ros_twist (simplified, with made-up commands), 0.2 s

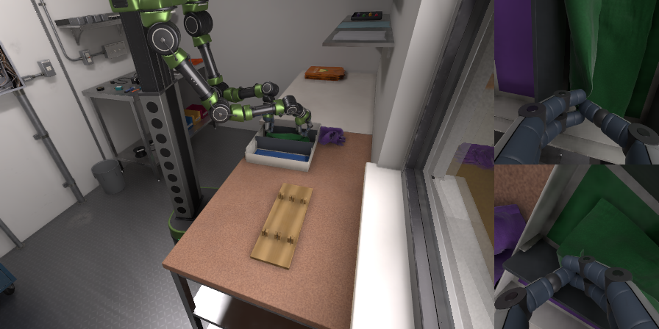R 666 12 71, 9 23 -97, -86 -48 -19, 0, tips 0 -10 141, 12 -7 142, -12 -3 145. L 473 53 73, 4 21 -98, -21 -95 -22, 0, tips 0 11 142, 12 2 146, -12 3 141. Base. Camera 593 -1299 768, -16 81 -57, 99 15 -6

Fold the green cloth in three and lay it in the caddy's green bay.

right_twist: {linear: {x: -0.020, y: -0.074, z: -0.055}, angular: {x: -0.54, y: -0.33, z: -0.01}}
right_gripper: {position: 0.000}
right_thumb: {thumb_x: 0.000, thumb_y: 0.000, thumb_z: 0.000}
right_index: {index_x: 0.000, index_y: 0.000, index_z: 0.000}
right_middle: {middle_x: 0.000, middle_y: 0.000, middle_z: 0.000}
left_twist: {linear: {x: -0.017, y: -0.075, z: -0.058}, angular: {x: -0.70, y: 0.15, z: -0.01}}
left_gripper: {position: 0.000}
left_thumb: {thumb_x: 0.000, thumb_y: 0.000, thumb_z: 0.000}
left_index: {index_x: 0.000, index_y: 0.000, index_z: 0.000}
left_middle: {middle_x: 0.000, middle_y: 0.000, middle_z: 0.000}
cmd_vel: {linear: {x: 0.000, y: 0.000}, angular: {z: 0.00}}
